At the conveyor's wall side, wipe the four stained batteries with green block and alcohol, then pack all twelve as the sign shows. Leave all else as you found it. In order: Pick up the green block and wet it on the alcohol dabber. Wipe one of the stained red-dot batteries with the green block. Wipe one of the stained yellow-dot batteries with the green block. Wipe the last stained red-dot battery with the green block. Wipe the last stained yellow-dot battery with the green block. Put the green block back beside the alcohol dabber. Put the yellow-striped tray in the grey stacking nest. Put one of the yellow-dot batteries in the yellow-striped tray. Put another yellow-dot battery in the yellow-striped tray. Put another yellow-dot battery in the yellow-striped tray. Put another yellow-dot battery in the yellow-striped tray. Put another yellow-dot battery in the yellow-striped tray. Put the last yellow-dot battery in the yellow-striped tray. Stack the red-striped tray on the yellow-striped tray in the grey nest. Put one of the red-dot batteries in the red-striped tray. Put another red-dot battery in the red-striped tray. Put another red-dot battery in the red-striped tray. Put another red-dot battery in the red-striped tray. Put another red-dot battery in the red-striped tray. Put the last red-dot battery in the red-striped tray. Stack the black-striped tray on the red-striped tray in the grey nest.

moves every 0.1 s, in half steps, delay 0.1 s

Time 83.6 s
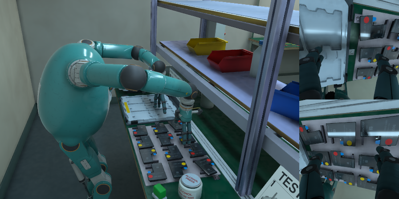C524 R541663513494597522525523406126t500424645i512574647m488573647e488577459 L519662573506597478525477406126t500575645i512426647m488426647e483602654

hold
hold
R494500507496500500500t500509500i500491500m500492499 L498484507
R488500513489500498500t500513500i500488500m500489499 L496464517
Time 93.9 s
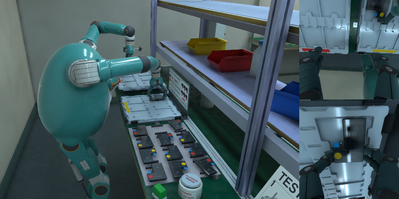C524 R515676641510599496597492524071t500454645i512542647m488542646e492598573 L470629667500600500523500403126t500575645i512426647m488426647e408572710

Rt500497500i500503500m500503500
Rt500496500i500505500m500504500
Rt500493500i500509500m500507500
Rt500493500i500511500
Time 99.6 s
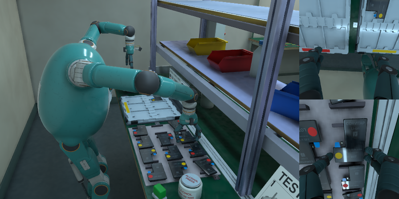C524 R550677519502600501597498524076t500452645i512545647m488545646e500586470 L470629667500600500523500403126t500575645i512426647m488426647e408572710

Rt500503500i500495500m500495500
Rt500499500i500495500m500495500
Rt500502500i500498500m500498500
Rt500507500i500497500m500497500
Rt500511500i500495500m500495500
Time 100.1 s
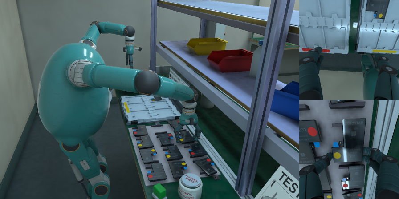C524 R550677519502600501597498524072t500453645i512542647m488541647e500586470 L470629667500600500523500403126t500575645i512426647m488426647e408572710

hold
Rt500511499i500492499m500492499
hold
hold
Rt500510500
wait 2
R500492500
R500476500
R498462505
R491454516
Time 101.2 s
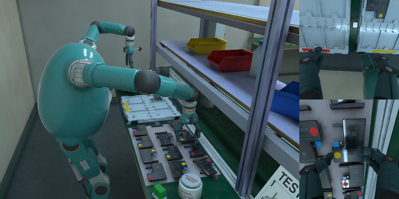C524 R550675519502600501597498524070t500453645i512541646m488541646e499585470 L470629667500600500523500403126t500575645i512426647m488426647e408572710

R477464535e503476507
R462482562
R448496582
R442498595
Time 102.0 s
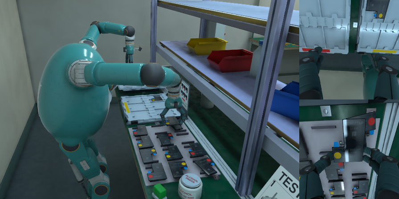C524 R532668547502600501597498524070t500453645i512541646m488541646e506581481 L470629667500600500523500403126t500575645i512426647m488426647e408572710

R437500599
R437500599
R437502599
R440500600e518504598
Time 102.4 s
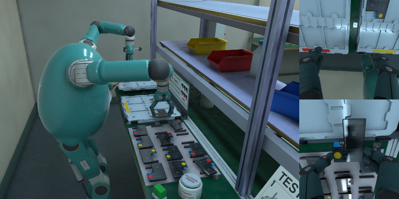C524 R518668569501600501597498524070t500453645i512541646m488541646e512581498 L470629667500600500523500403126t500575645i512426647m488426647e408572710

R438498601
R435500600500502500500
R437498599
R439500598
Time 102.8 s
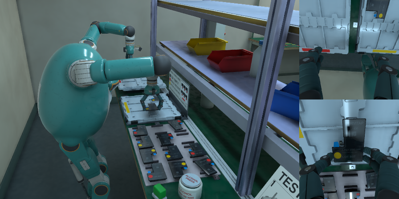C524 R504668590501600501597498524070t500453645i512541646m488541646e514583519 L470629667500600500523500403126t500575645i512426647m488426647e408572710

R440500600e479506607
R438500601
R438500601
R435502600502500499500
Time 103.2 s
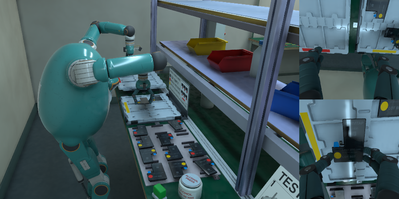C524 R490668611501600501597498523070t500453645i512541646m488541646e510585542 L470628667500600500523500403126t500575645i512426647m488426647e408572710

R447504585500500496500
R463512559496500489500
R481514533492500486500
R492512514493500488500
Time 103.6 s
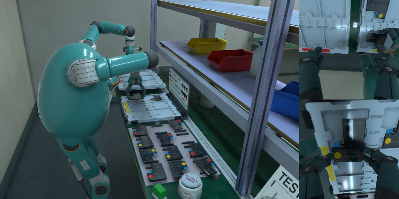C524 R479669629505600499597496523070t500453645i512541646m488541646e501588562 L470629667500600500523500403126t500575645i512426647m488426647e409572710

R499508503495500491500
hold
hold
hold
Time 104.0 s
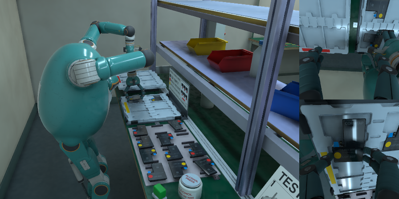C524 R478671631511599494597490524070t500453645i512541646m488541646e497588567 L470629667500600500523500403126t500575645i512426647m488426647e408572710

hold
hold
R503510507500496500500e496500506
R508518514501494502500
R506520510
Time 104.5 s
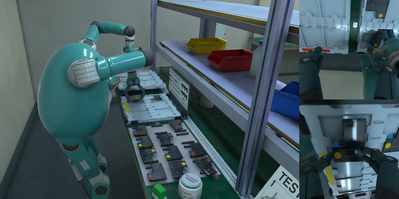C524 R478672632511599495596490525070t500453645i512541646m488541646e497588567 L470629667500600500523500403126t500575645i512426647m488426647e408572710

R501518504
R499510503
R500504504
hold
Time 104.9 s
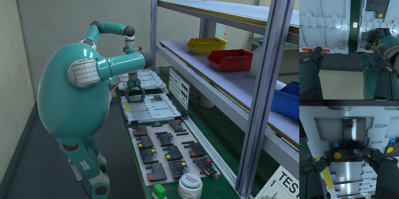C524 R479675633511599495596491526070t500454645i512541646m488541646e496590568 L470629667500600500523500403126t500575645i512426647m488426647e408572710

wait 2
Rt500508500i500495500m500495500
Rt500503500i500498500m500498500
Rt500499500i500501500m500501500
Rt500498500i500502500m500502500
Rt500497500i500504500m500503500
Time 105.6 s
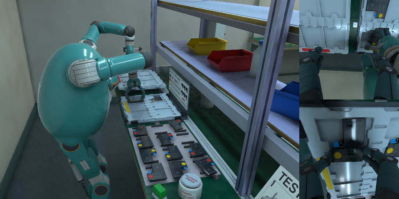C524 R479675633510599495596491526071t500453645i512542646m488542647e496591569 L470629667500600500523500403126t500575645i512426647m488426647e408572710

Rt500495500i500506500m500504500
Rt500493500i500511500m500508500
Rt500492500i500513500
Rt500493500i500514500
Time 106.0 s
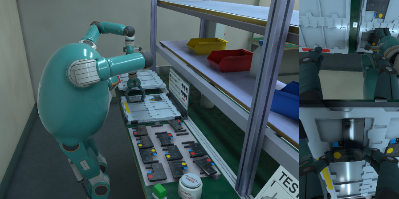C524 R478675633510599495596491526078t500449645i512543646m488546647e496591569 L470629667500600500523500403126t500575645i512426647m488426647e408572710

Rt500494500i500503500
Ri500498500
Rm500501500
R497502499
R497488499501498504500
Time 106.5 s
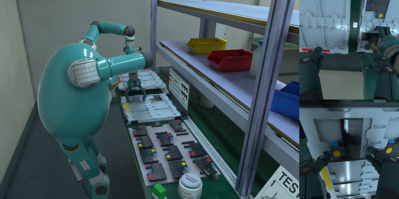C524 R479675633510599495596491526088t500446646i512552647m488550647e496591569 L470629667500600500523500403126t500575645i512426647m488426647e408572710

R498472494504498509500
R500456478507500512500
R507452457508500514500t500502500
R512470420t500505500
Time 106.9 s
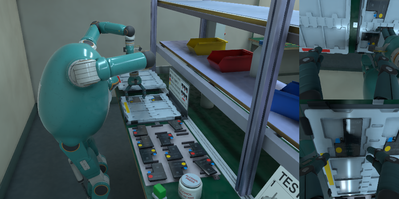C524 R479670631504600498596496527092t500442645i512552647m488551647e500589564 L470629667500600500523500403126t500575645i512426647m488426647e408572710

R515490389e550476402
R518500373e544476391
R519500371t500502500e536480386
R517500371e526484383
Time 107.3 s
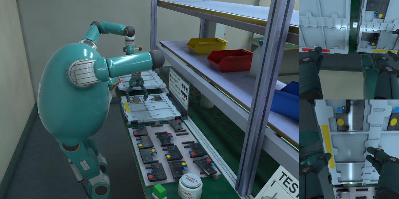C524 R482666610501600501596499527087t500447645i512552647m488551647e510584544 L470629667500600500523500403126t500575645i512426647m488426647e408572710

R515504372499500503500e517486382
R516502374
R516500374
R517500371
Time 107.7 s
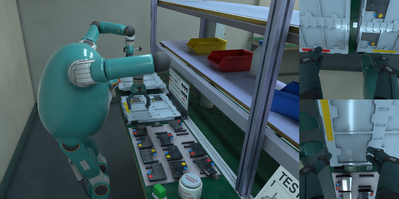C524 R486666583500600501596500527086t500448645i512552647m488551647e514580517 L470629667500600500523500403126t500575645i512426647m488426647e408572710

R516500374498502501500
R517500376e458484368
R517500376e441480368
R517500376e427482370
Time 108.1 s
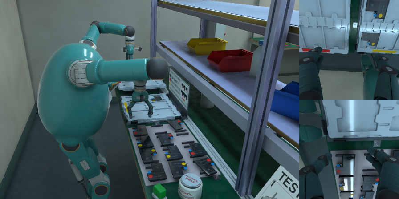C524 R490666556500600501597500526086t500448645i512552647m488551647e508578488 L470629667500600500523500403126t500575645i512426647m488426647e408572710

R518500373e410486376
R518502373e397488383
R517500378
R515502389
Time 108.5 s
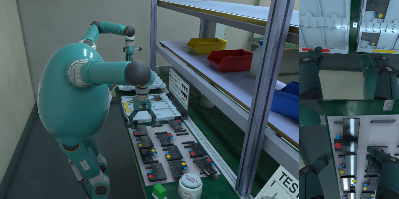C524 R495666529500600500597500526086t500448645i512552647m488551647e489574460 L470629667500600500523500403126t500575645i512426647m488426647e408572710

R513502405
R510508436
R506516466
R504514488
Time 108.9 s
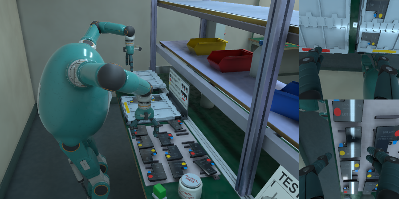C524 R497666508500600500597500526086t500448645i512552647m488551647e470573447 L470629667500600500523500403126t500575645i512426647m488426647e408572710

hold
R500500500
hold
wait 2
R502512499502498499500
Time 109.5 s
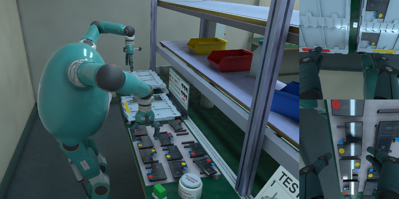C524 R498668507500600500597500526086t500448645i512552647m488551647e470573447 L470629667500600500523500403126t500575645i512426647m488426647e408572710

R503524497
R503530497502498499500
R501528497
R502526499
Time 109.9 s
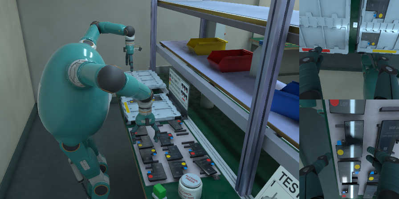C524 R498672506501600501596499527086t500448645i512552647m488551647e471575447 L470629667500600500523500403126t500575645i512426647m488426647e408572710

R500522500
R500512500499500498500
hold
R500500500
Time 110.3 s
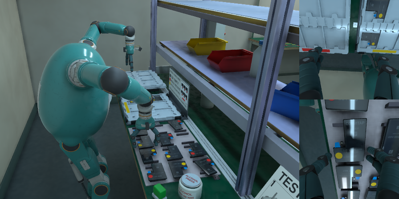C524 R498677506501600501596499527086t500448645i512552647m488551647e473576448 L470629667500600500523500403126t500575645i512426647m488426647e408572710

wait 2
Rt500504500i500495500m500495500
hold
Rt500504500i500495500m500495500
Rt500503500i500495500m500495500
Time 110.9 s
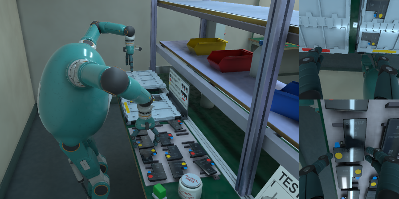C524 R498677506501600501596498527079t500451645i512548647m488547647e473576448 L470629667500600500523500403126t500575645i512426647m488426647e408572710

Ri500495500m500495500
Rt500502500i500495500m500495500
Rt500503500i500495500m500495500
Rt500499500i500495500m500495500
Rt500502500i500499500m500498500
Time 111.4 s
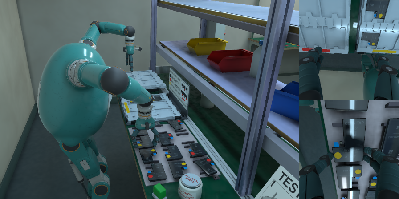C524 R498677506501600501596498527073t500453645i512543647m488542647e473576448 L470629667500600500523500403126t500575645i512426647m488426647e408572710

Rt500506500i500497500m500497500
Rt500511500i500495500m500495500
hold
Rt500511499i500493499m500493499
Ri500492499m500492499
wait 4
R500492500
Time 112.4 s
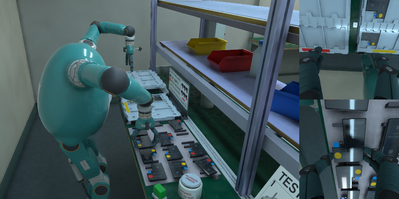C524 R498677506501600501596498527070t500454645i512542647m488542647e473576448 L470629667500600500523500403126t500575645i512426647m488426647e408572710

R500476500
R500462506
R503454518
R509462541
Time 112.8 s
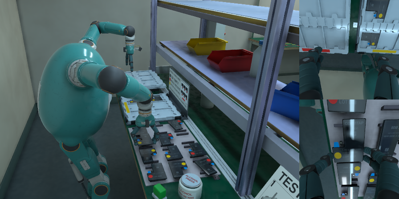C524 R498672507502600501596498527070t500454645i512542647m488541647e471575447 L470629667500600500523500403126t500575645i512426647m488426647e408572710

R517480573e567498541
R523496598e599504567
R527500610500502500500e605508584
R527500616e598510595
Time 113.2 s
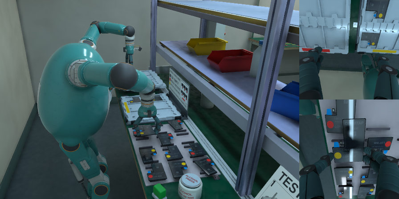C524 R501667521501600501596498527070t500454645i512542647m488541647e483574455 L470629667500600500523500403126t500575645i512426647m488426647e408572710

R527498616e586510602
R525498617e574510604
R525500617e564514606
R528498618502502499500e552512609
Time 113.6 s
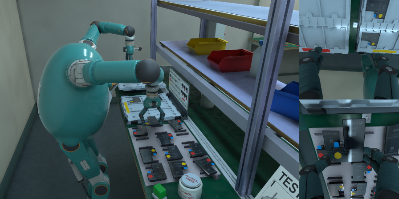C524 R507667546501600500596499526070t500454645i512542647m488541647e503577477 L470629667500600500523500403126t500575645i512426647m488426647e409572710

R527498616e541512608
R525500615e533514607
R525500617e524516608
R527500616500502500500e514516608
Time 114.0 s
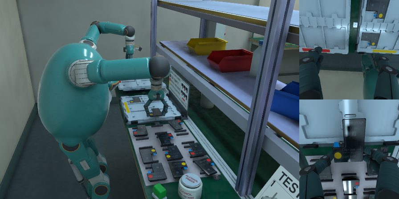C524 R512667571501600501597499525070t500454645i512542647m488541647e512579501 L470629667500600500523500403126t500575645i512426647m488426647e409572710

R527498616
R527498616
R525500617501500497500
R523504600500502494500
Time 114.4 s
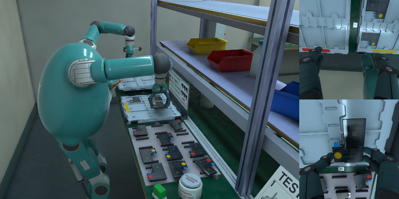C524 R517667596500600500597500525070t500454645i512542647m488541647e514584525 L470629667500600500523500403126t500575645i512426647m488426647e409572710

R516512569495502487500
R508516538492500484500
R503514514494500485500
R503510501496500491500e496492517
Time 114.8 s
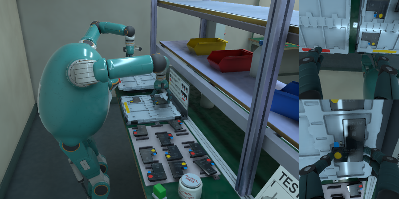C524 R520670612507600496597494524070t500454645i512542647m488541647e510587543 L470629667500600500523500403126t500575645i512426647m488426647e409572710

hold
R500500500
hold
hold
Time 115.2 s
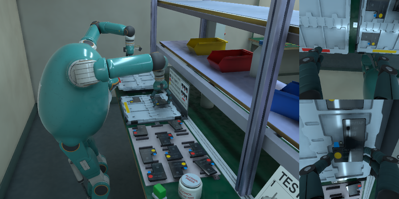C524 R521671613511599495597490524070t500454645i512542647m488541647e510586545 L470629667500600500523500403126t500575645i512426647m488426647e408572710

hold
R503510507501498502500
R503520514503498501500
R502522512503498501500
R501518504
